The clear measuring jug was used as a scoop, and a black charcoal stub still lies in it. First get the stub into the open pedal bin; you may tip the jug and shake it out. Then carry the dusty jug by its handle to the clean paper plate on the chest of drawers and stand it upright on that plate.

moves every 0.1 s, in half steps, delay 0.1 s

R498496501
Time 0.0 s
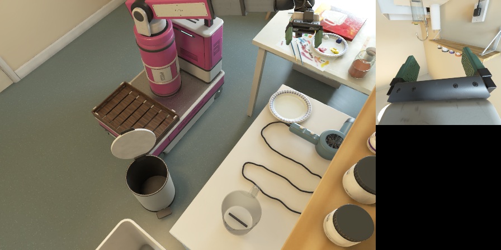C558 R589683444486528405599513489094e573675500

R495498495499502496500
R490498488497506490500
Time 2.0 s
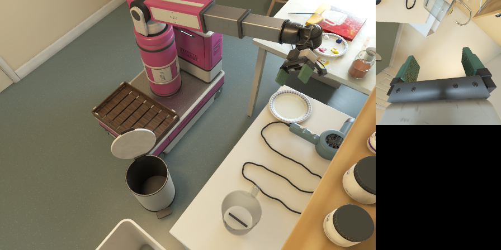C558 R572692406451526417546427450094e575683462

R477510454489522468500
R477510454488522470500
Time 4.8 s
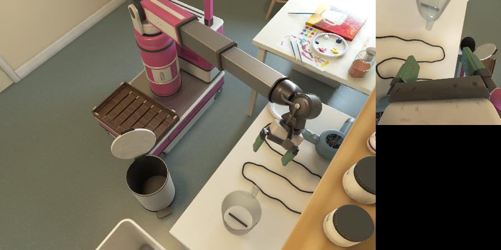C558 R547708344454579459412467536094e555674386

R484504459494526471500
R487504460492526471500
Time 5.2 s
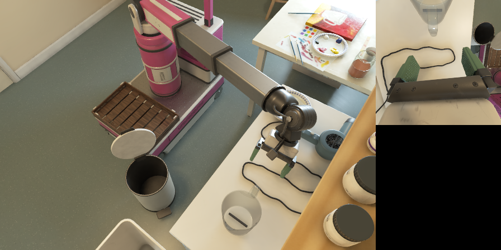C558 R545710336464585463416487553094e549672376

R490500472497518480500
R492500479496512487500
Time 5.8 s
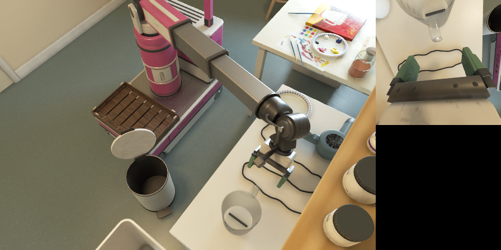C558 R543711330471589465423500564094e543671369

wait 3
R498494501
hold
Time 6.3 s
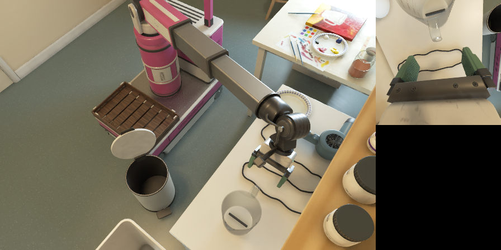C558 R543711330471589465423500563094e543671369

R496494501
hold
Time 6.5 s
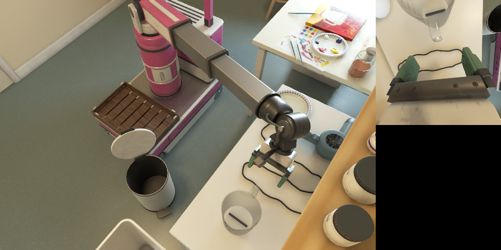C558 R543711330471589465423500563094e543671369

hold
hold
R492516492500498500500
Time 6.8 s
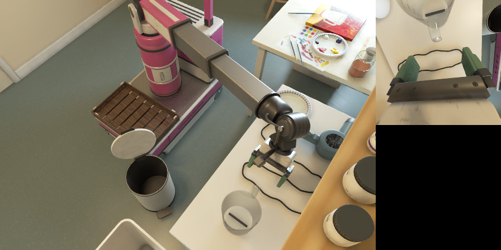C558 R543711331471589465423500563094e543671369

R484538480500496500481
R474560468500496500500
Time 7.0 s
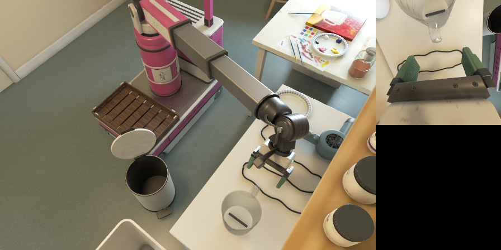C558 R542713329471589464422500563094e543672369

R469566463500496500467
R470558467
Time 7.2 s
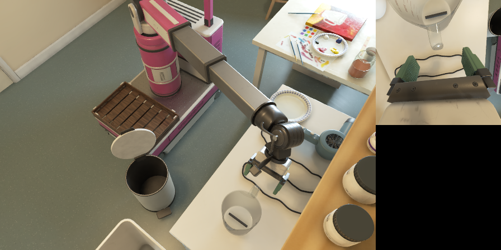C558 R540720326472589464421500562094e541677366

R476544473500500500466
R485526483
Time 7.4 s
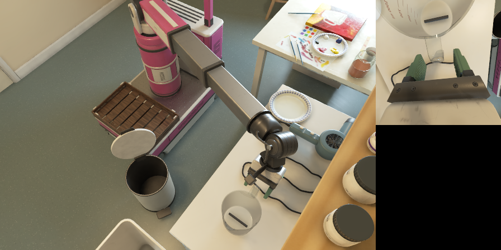C558 R537725323472589464421500561051e538683363

R491510490
R495500497
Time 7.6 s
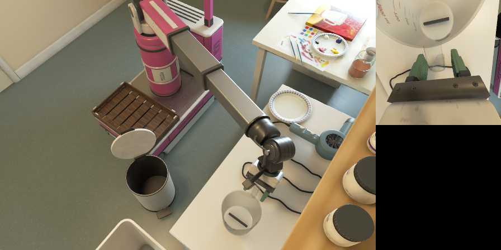C558 R536728321472589464421500561052e537687361

R498498501
R498498501500500500460
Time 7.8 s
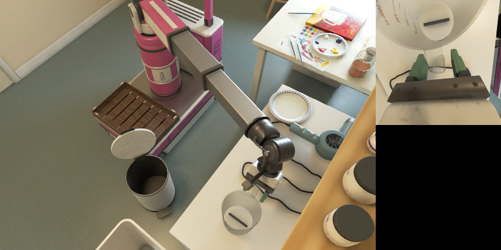C558 R535728321472589464421500561052e536687360

R498498501500500500460
R498498501500500500478
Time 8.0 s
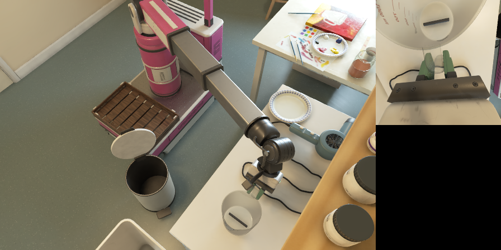C558 R535728321472589464421500561021e536687361

hold
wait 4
R492484502
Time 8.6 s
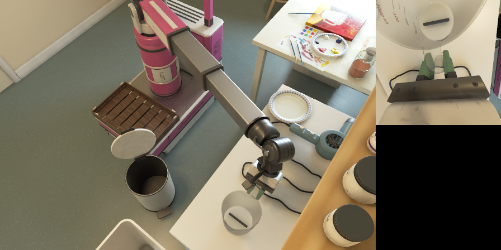C558 R535729321472589464421500561022e536687361

R485470506500498500500
R471454514498494501500
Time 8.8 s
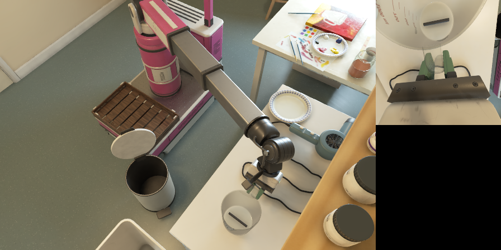C558 R535727321472589464421500561022e536687361

R457444524498492501500
R437442536498488501500
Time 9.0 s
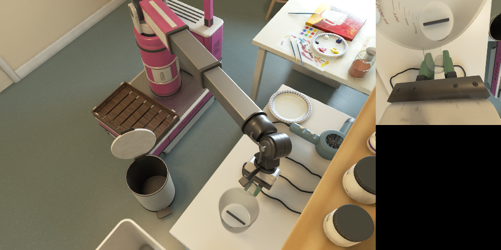C558 R532723323473589463419500559022e534683362

R425446544498484501500
R413454551498478501500
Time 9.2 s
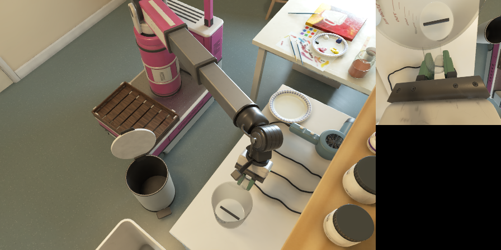C558 R525717326474589462417500556022e528678366

R403462554500476500500
R397470556500476500500
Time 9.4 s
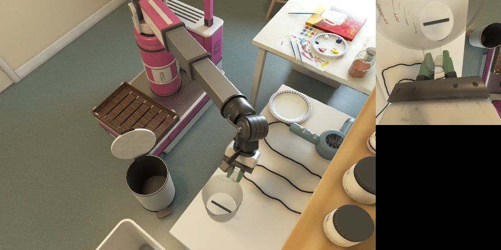C558 R516713332478589460413500549022e519675372

R397478556500476500500
R398488557500476500500
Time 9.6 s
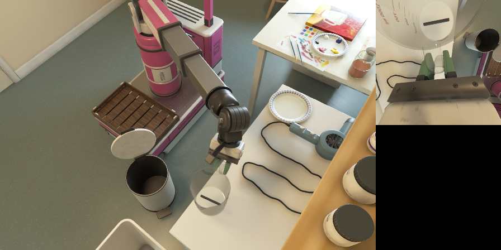C558 R506711337482589458409500541022e507672379

R396494558501474502500
R396500558502474501500
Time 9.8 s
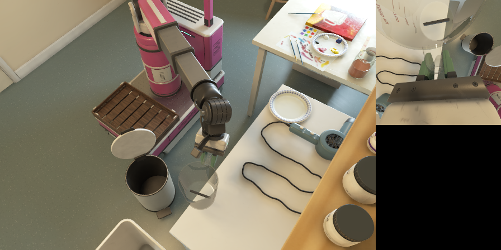C558 R496710343486589457406500533022e496671385

R395508556502474499500
R397518556504474499500
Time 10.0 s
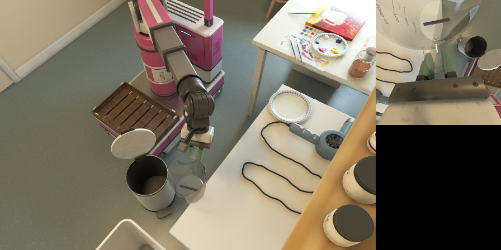C558 R486710349489590457403500524022e485672392

R399526555504474499500
R401536554504474501500
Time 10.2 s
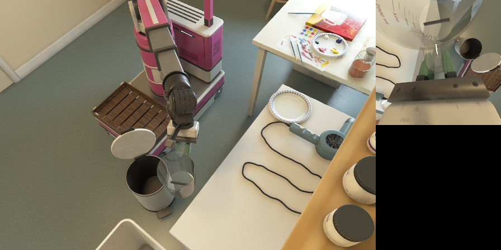C558 R475713354494590458401500514022e474673398

R402542552504472501500
R408552548506472500500
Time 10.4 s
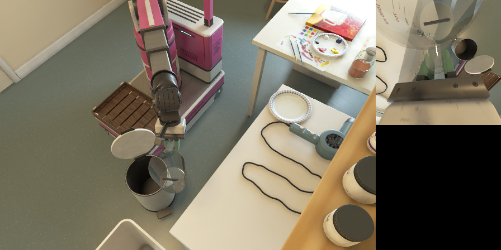C558 R465717360498591459400500505022e463677403

R410558544506472500500
R414568541509470502500
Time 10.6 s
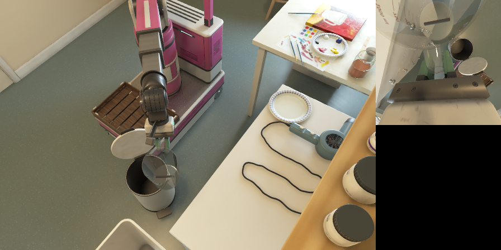C558 R456723364502592461400500495022e453681407

R416572540509470502500
R419576539511470503500
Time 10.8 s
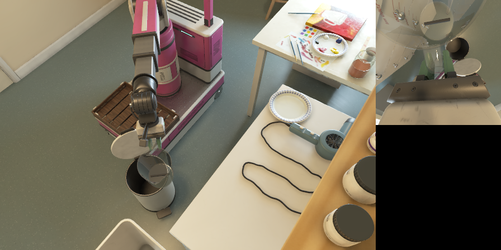C558 R448730368506593465401500484022e444687410

R421580536511470503500
R422584532512468505500
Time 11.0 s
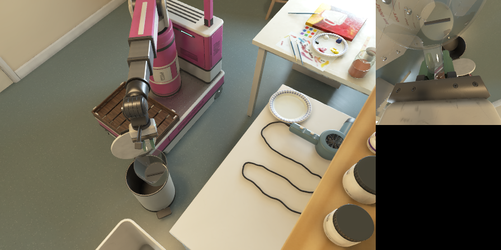C558 R440738372508595469404500474022e436694412

R424584532514466506500
R427584529517466508500
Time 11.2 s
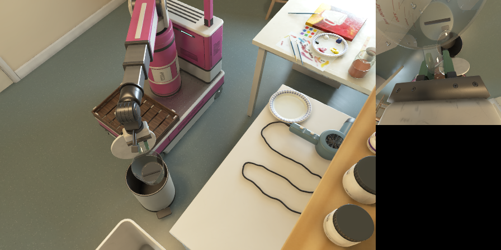C558 R432748375510596474407500463022e428701413

R428584526517466510500
R430580524518466512500
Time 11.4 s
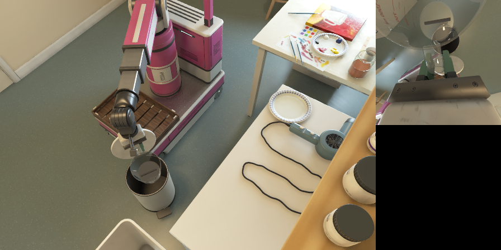C558 R425756378510598482412500452022e422708413

R434574523518466514500
R438568517518468514500
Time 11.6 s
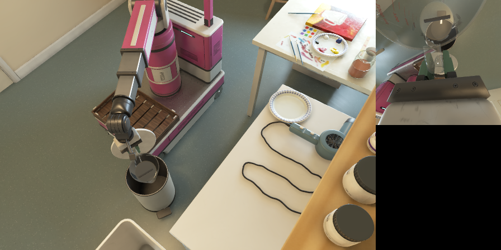C558 R418765381507599490419500441022e416715412

R442564514519468516500
R443560512517470518500
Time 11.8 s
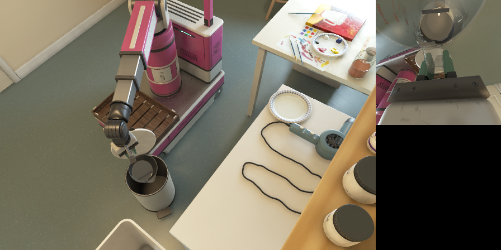C558 R412772382503600497426500432022e413721410

R447556511518470520500
R448552508516470520500
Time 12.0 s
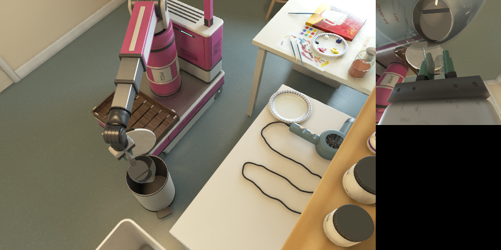C558 R406779384496600503434500425022e410726408

R449550504517470522500
R451546503515472523500
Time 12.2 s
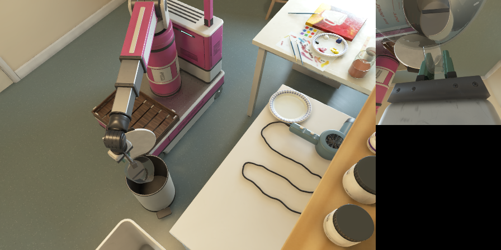C558 R401784384488599509442500418022e409732406

R455544502513472525500
R461538502513474523500
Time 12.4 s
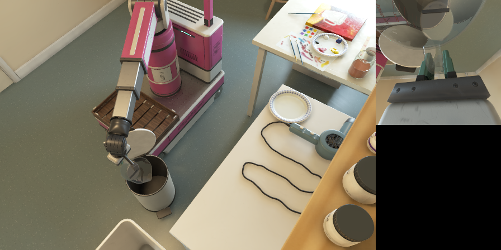C558 R396789384479597512451500413022e408737404

R467532501510476522500
R475524499507482519500
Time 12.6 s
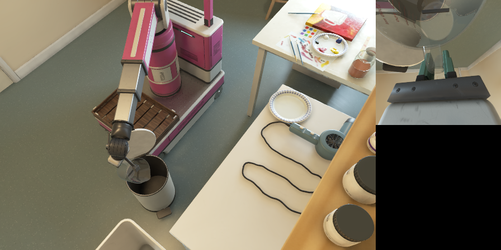C558 R392793385469594514459501409022e409742403

R481516499504486513500
R490506501504492507500
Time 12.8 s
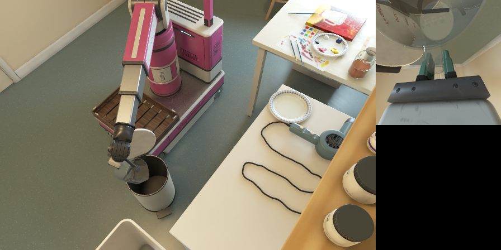C558 R390796384462592514465500406022e410746402

R496500501
hold
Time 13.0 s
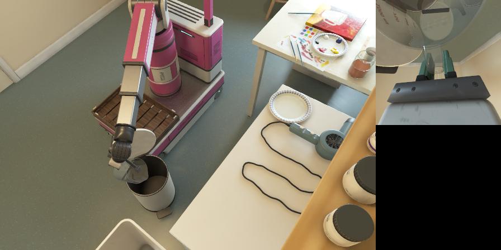C558 R389797385460591515467501406022e410748402

hold
hold
R495504504502494506500
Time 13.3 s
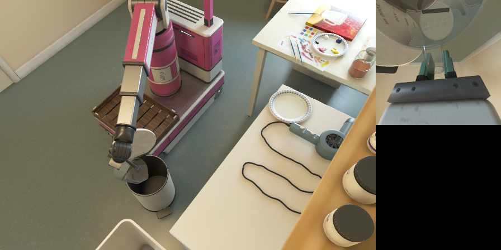C558 R389797384460591515467501406022e410748402

R489512505504488515500
R485520506506482523500
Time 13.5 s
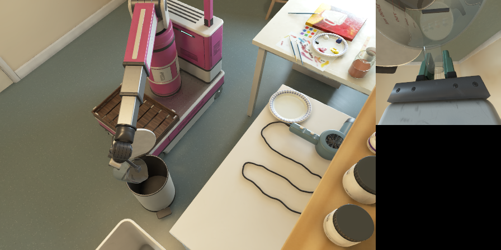C558 R389798385457589514469501405022e411748402

R483524507508478529500
R483526507507476531500
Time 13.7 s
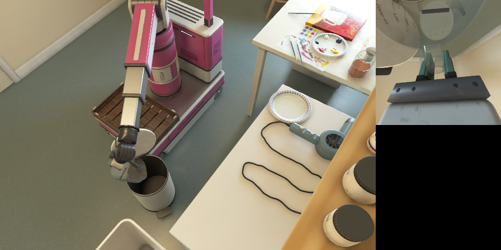C558 R387800385448585513476501403022e413752403

R485524506505476534500
R486522510505476534500
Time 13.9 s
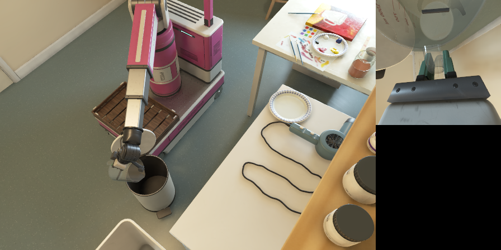C558 R386803386438578510484500401022e416757405

R489518511503476534500
R494516516501478533500
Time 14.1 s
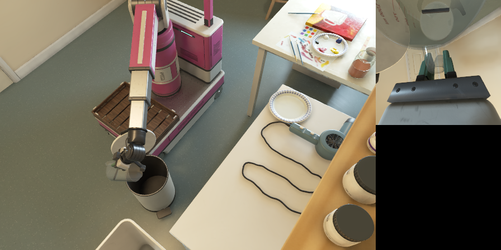C558 R384806387428569506492501400022e419763407

R501514520501480533500
R512508522499480535500
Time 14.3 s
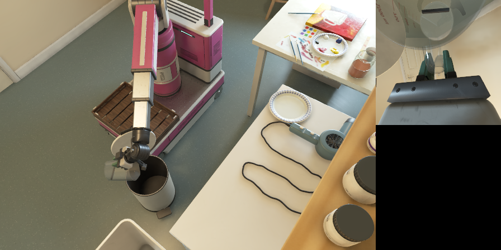C558 R384807389420560500500500400022e422768411

R522500519498482538500
R537492515496486538500
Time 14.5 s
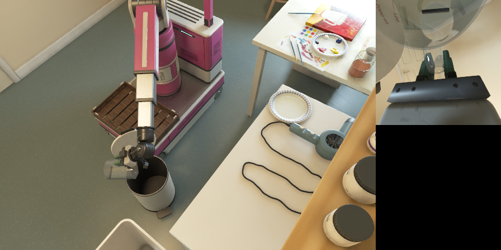C558 R386808391413549494507501400022e426774416

R548488509496492538500
R558486507497498540500
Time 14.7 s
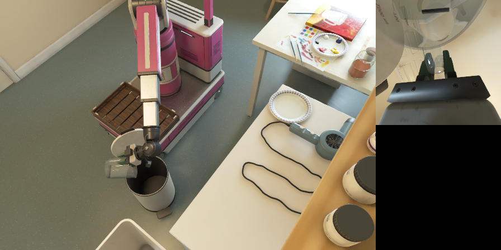C558 R390808392408537490511501401022e431778420

R559488504497502540500
R559492504495504541500
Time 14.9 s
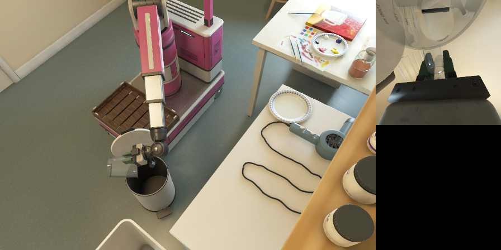C558 R396806393403523489512501401022e438783421

R558498507495504541500
R558502509497506542500
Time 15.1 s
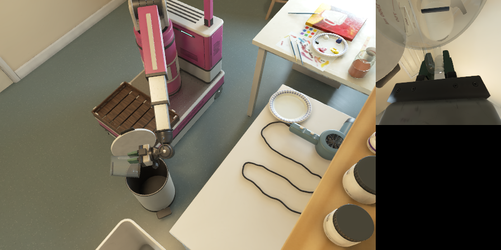C558 R402806393401509490510501401022e445788421

R556506507497506540500
R553510504496504538500
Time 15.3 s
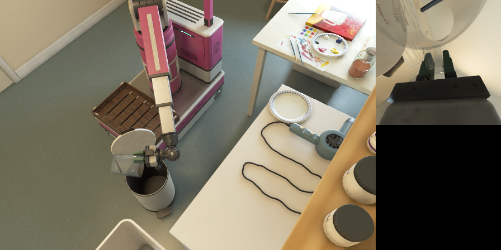C558 R408807394401494492508501400022e451795420

R547512504497502534500
R538510504498500530500
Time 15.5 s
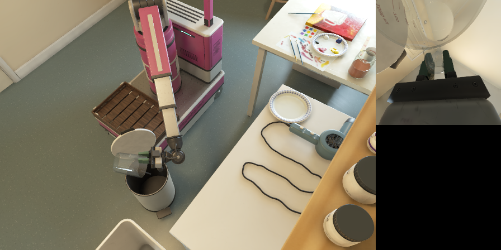C558 R413808394402481493507501400022e455802419

R528508505498500523500
R515504502
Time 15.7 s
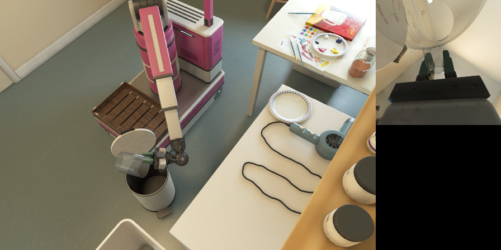C558 R417809395404472493507501400022e458808419

hold
hold
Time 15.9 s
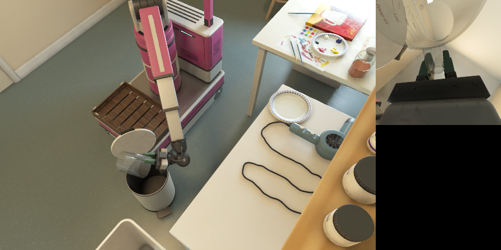C558 R419810395405469493507501400022e459811419

R498496501501500502500
hold
hold
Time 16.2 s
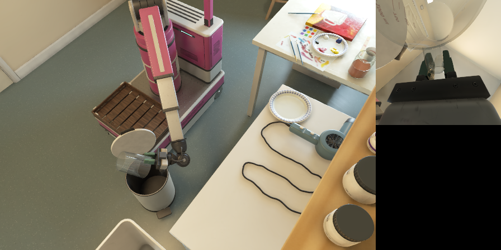C558 R419810395405469493507501400022e459811419

R507488504500500494500
R519476509500502485500
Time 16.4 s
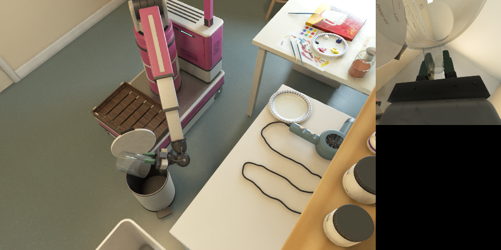C558 R419810395405468493507501400022e459812419

R531460516502502477500
R539450520502504470500
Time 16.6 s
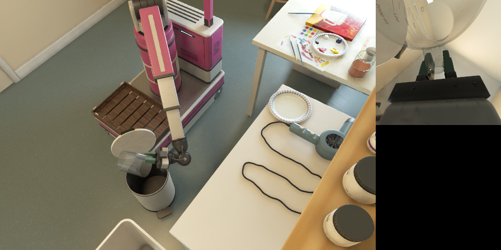C558 R421808396404473493507501400022e462808420

R546444525502504464500
R551440525502504462500
